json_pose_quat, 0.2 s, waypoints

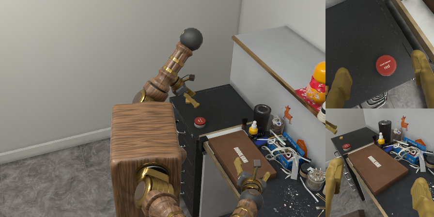R 392 -117 295, 30 90 -32, 86 -40 -32, 100. L 279 490 164, 66 -4 -75, 3 -100 8, 89. Camera 21 -997 1286, 5 79 -62, 100 -8 -2
{"right": {"position": [0.392, -0.117, 0.295], "rotation": [0.415, -0.731, -0.357, -0.407], "gripper": 0.100}, "left": {"position": [0.279, 0.490, 0.164], "rotation": [0.031, 0.935, 0.027, 0.354], "gripper": 0.089}}

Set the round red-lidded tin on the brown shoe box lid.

{"right": {"rotation": [0.414, -0.731, -0.357, -0.407]}, "left": {"position": [0.284, 0.481, 0.137], "rotation": [0.002, 0.953, 0.098, 0.287], "gripper": 0.085}}
